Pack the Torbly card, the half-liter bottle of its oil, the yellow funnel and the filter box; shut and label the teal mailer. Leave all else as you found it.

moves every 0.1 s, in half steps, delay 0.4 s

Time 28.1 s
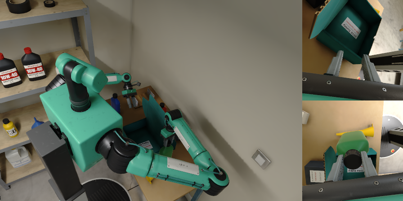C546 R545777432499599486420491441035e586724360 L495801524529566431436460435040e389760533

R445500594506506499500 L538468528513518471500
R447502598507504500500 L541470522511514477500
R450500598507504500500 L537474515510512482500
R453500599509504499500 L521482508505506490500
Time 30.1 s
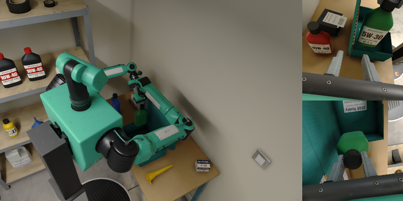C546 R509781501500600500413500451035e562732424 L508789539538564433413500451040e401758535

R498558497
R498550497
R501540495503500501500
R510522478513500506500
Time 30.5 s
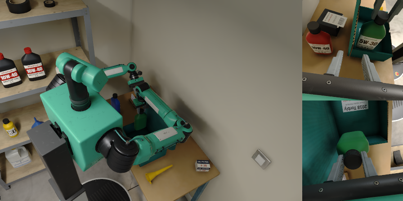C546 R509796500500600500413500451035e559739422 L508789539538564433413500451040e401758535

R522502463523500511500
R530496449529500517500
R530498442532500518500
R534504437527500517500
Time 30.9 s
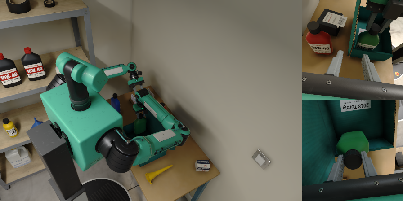C546 R508807500499600501413500451035e560743419 L508789539538564433413500451040e401758535

R535512431520500514500
R538526428508500505500
R540540424497500499500
R541558428492500498500
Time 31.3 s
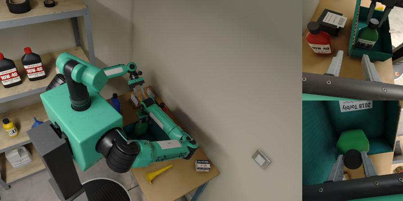C546 R514807489488597523413501451035e571748395 L508789539538564433413500451040e401758535

R536572436491500496500
R528584450491500496500
R518586464491500496500
R512594474491500496506
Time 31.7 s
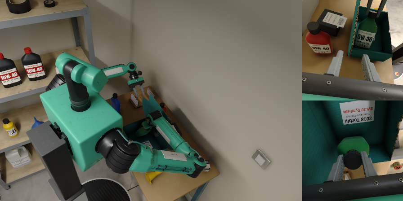C546 R523812475485595528413501451035e575749377 L508789538538564433413500451040e402758535

R506590482492500495500
R503584489493500497500
R503568493496500498519
R501538497
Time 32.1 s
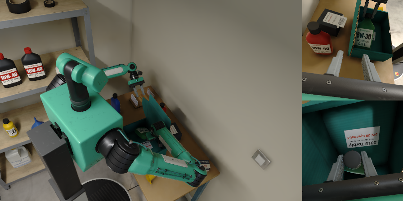C546 R528830465488597523413500451036e572754372 L508789539537564433413500451040e402758535

R501512497499500498500
hold
hold
hold
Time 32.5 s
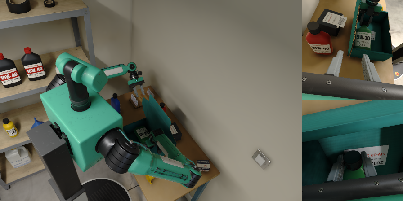C546 R529846464489598519413500451047e568759373 L508789539538564433413500451040e401758535

R499460498e515480502
R498424497499498498500
R497420488499484494500
R494442478496472490504
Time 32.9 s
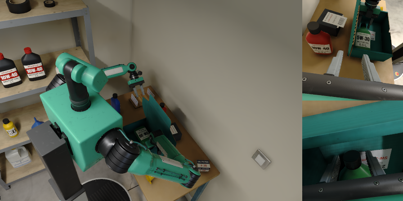C546 R529847463490598519413500451054e568759373 L508789539538564433413500451040e401758535

R493458474494464487500
R495462473494462487500
R497466469494462487500
R498468466494464487500
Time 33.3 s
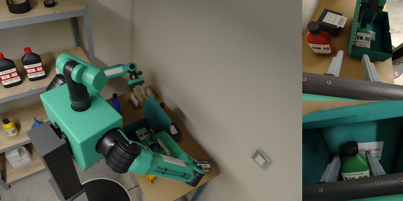C546 R528833462492598517418503442059e573752373 L508789539538564433413500451040e401758535

R501470464493462488500
R505472462493462488500
R507478461493462488500
R510480459493462488500
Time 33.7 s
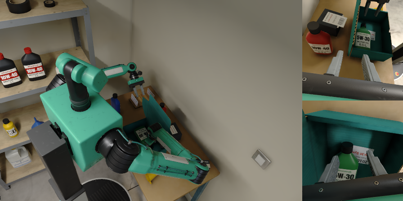C546 R528826456497599511437507422058e577746374 L508789539538564433413500451040e401758535

R513482459493462488500
R513486457492462491500
R515490456492462491500e514468489
R517492455492462491500 Le505494504
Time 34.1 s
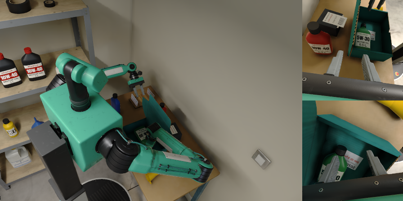C546 R529821448504600507462507408058e580740372 L508789539538564433413500451040e401758535

R518494456494462490500
R516498457494462490500
R515502456491462489500
R515504456491464489500
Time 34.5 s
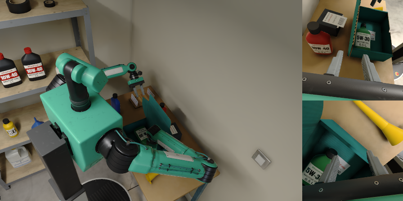C546 R533819439509600503490504401058e583734369 L508789539537564433413500451040e401758536

R516506457492462491500
R516508457492462491500
R515510456491462489500
R513510457491464489500
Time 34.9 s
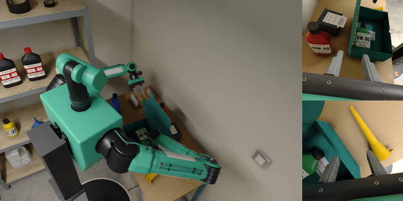C546 R536819430516599501518498402058e584730365 L508789539538564433413500451040e401758536

R514510461491470494500
R510510466492476495500
R505506478
R501500490499496498500
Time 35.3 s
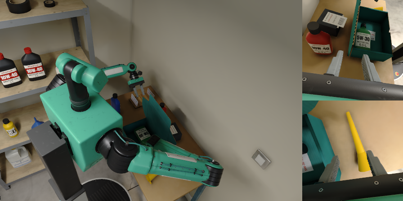C546 R540821422523597501544490411058e585727361 L508789539538564433413500451040e401758536

hold
hold
hold
hold
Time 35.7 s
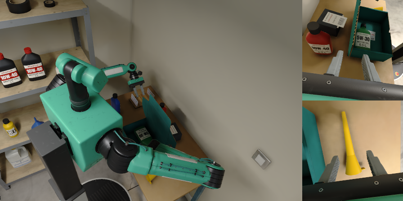C546 R541823417525597500553487416058e585726359 L508789539537564433413500451040e401758536

R500500500
hold
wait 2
R495526496500502500500
R493554493
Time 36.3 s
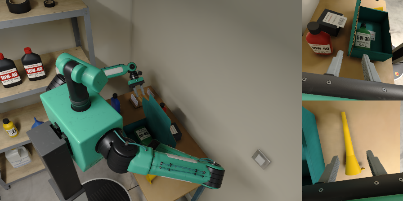C546 R541823417525597500553486416058e585726359 L508789539538564433413500451040e401758536

R495568491500502500500e490534518
R496568493500502500500
R498566497
R496564498
R497556499
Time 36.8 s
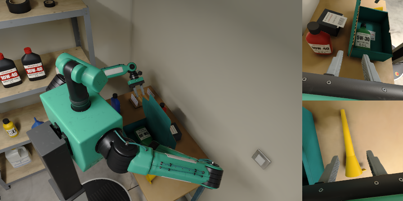C546 R541830416525597499552486416058e584731361 L508789539538564433413500451040e401758536

R500546500
R500526500
R499508498
hold
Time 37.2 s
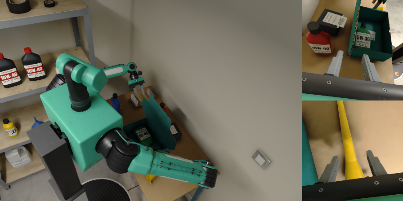C546 R540844416525597499552486416058e581738364 L508789539538564433413500451040e401758536

R499498498502500499460
R499498498500500500460
R499498498500500500460
R499498498500500500475
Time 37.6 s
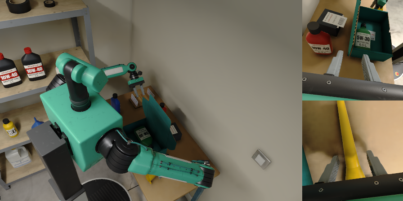C546 R540849416525597499552486416058e580740365 L508789539538564433413500451040e401758536

hold
hold
R499462498500502500500
R497428499500506500500
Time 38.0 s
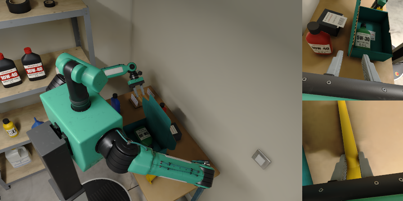C546 R540849416525597499552486416025e580740365 L508789539538564433413500451040e401758536

R495418503500518500500
R490426511500530500500
R485434518500536500500
R480442524500538500500
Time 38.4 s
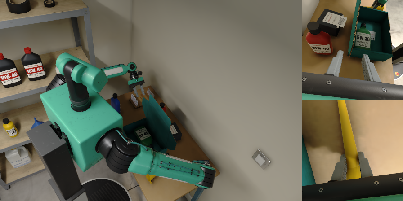C546 R540842416525597499550486415025e582737363 L508789539538564433413500451040e401758536

R474446530500538500500e501496537
R472450536498538501500
R468458540499538503500
R466464544501538502500
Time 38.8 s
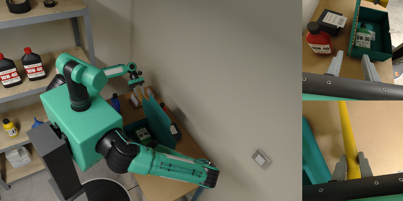C546 R537828420524597493528487405025e583734364 L508789539538564433413500451040e401758536

R463472546500538500500
R462478549500538500500
R463484551500538500500
R463488551500538500500
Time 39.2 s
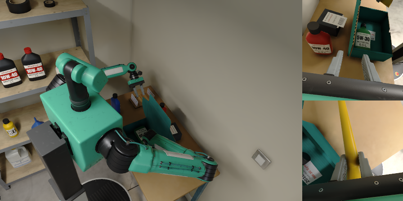C546 R531819428520597487501486401025e582735373 L508789539538564433413500451040e401758536

R461494552501538502500
R462498549501538502500
R462500549500538500500
R462502549500538500500
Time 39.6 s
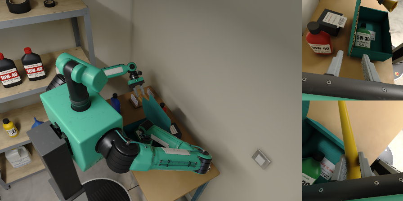C546 R524815439516597481473486405025e578740385 L508789539538564433413500451040e401758536

R460506550502538499500
R461508547502538499500
R463510546500538500500
R463512546500538500500
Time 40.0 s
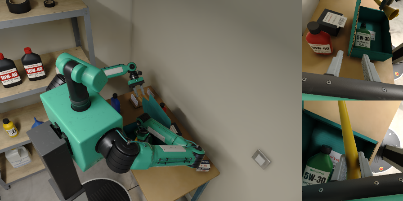C546 R516816450509597477448485416025e572746395 L508789539538564433413500451040e401758536

R463512546502538499500
R461512547503538501500
R461514547503538501500
R462512545500536500500
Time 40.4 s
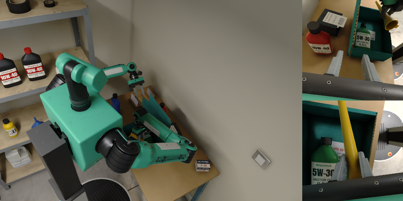C546 R508818461503597475427485434025e564751403 L508789539538564433413500451040e401758536

R466512540500530500500
R470510535502522499500
R484506519502512499500
hold
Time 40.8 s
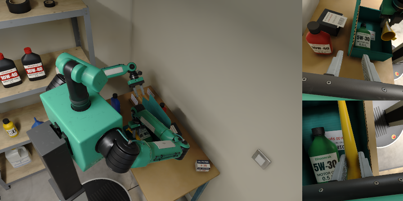C546 R500821471497597475411486456025e556756410 L508789539538564433413500451040e401758536

R501498497
hold
hold
hold
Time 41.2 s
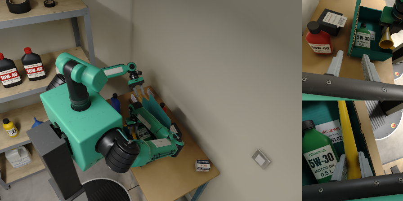C546 R496823476495597476407486466025e552758414 L508789539538564433413500451040e401758536

R498536497
R498572497
R498590497
R499582498
R499574498
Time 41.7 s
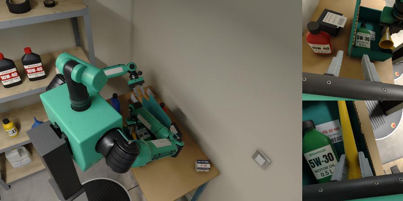C546 R496823476495597476407486465025e551759414 L508789539538564433413500451040e401758536

R501560497503500501517
R501534497
R501512497
hold
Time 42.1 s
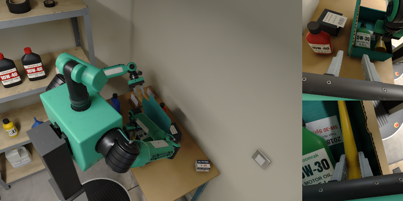C546 R496841476495597475407486465025e546765413 L508789539538564433413500451040e401758536

hold
hold
hold
hold
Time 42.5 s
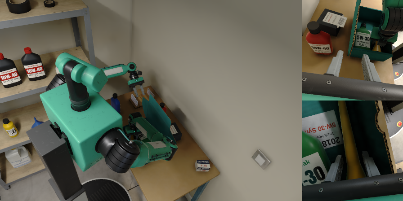C546 R496848476494597476407486465042e544766413 L508789539538564433413500451040e401758536

R501496497
hold
hold
hold
R502460499
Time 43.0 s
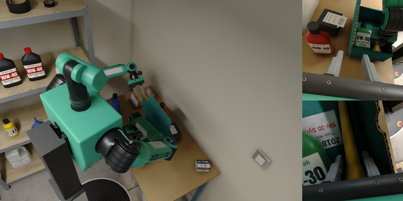C546 R496848476494597476407486465042e545766413 L508789539538564433413500451040e401758536

R507420500
R511394503500500500500
R516392495500498500540
R532402476504490502540e553466475
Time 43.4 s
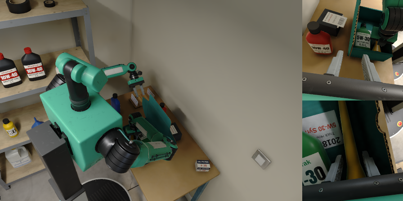C546 R496845476494597476407486465042e546765413 L508789539538564433413500451040e401758536

R554422451509482504540
R568444431513476506519
R572460418513472506500
R572474411515470505500
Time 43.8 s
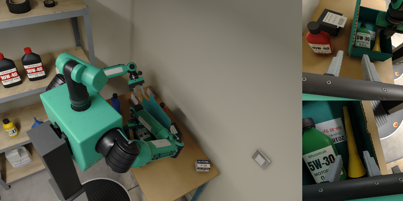C546 R500824475495597478408486463067e555757411 L508789539538564433413500451040e401758536

R570484411515472505500
R567494410515472505500
R570500408514472503500
R571504410514472503500
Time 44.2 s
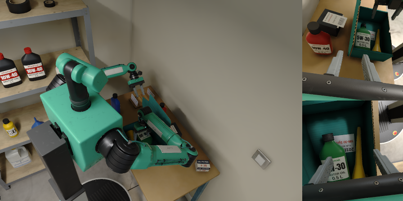C546 R514815460494599487418488444086e571750391 L508789539538564433413500451040e401758536

R572506411512472504500
R576508416510472505500
R583510421509474504500
R587512431509474504500
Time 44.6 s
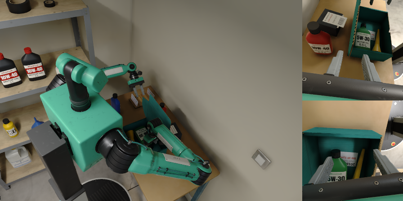C546 R529814441493600497431493428086e579743364 L508789539538564433413500451040e401758536

R592512439509474504500
R601510457509476506500
R606508475507476507500
R612506492506474506500
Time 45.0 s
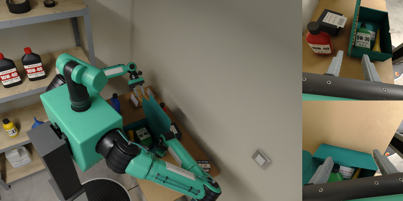C546 R546816425490599503447497415086e580733340 L508789539538564433413500451040e401758536

R611506505504474507500e509486515
R606504517504476507500
R607504526504476507500
R608504530504476507500
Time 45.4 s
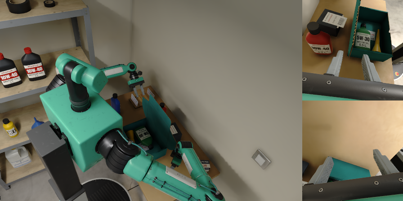C546 R568819418484599506463499407086e579727330 L508789539538564433413500451040e401758536

R608504530502474508500
R606506531501474506500
R603506531501476502500
R589506527500482500500
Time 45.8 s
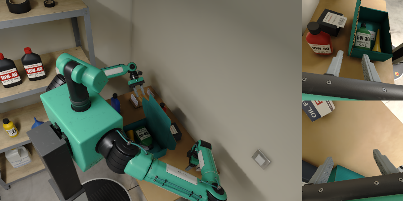C546 R591820423477597505480500402086e582727339 L508789539537564433413500451040e401758536

R568504519500488500500
R536502509
R510498501499498498500
hold
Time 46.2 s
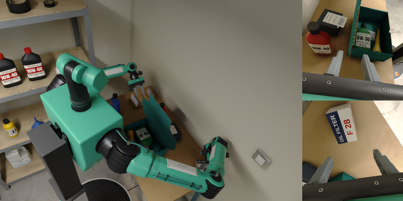C546 R613822429472596502496501400086e583731355 L508789539537564433413500451040e401758536

hold
hold
hold
R498500501
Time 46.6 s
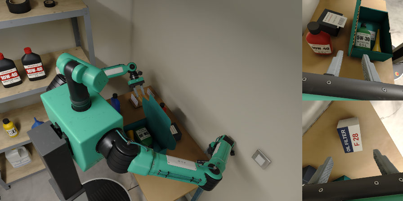C546 R618822431472596501499500400086e583732360 L508789539537564433413500451040e401758536

hold
hold
R497498499
hold
hold
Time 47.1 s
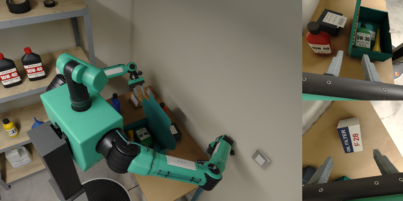C546 R618823431472596501499500400086e583732361 L508789539537564433413500451040e401758536

R496528498
R495560496500498500500
R495576496
R497572499
R497564499
R499550498
R498530497
